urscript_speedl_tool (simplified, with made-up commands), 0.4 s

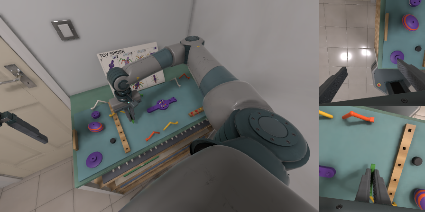R -151 508 350, -2 100 2, -85 0 -53, 8. L -431 349 114, 0 100 0, 78 0 63, 128. Base. Head -39 49. Camera 1383, 0 76 65, 100 0 0

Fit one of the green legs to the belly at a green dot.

right: speedl(in_tool([-0.057, -0.172, -0.052, 0.01, 0.02, 0.25]), a=5)
right: rq_move(254)
left: speedl(in_tool([0.000, 0.000, 0.000, 0.00, 0.00, 0.00]), a=5)
left: rq_move(0)
set_base([0.000, 0.000, 0.000])
set_head([0.00, 0.00])
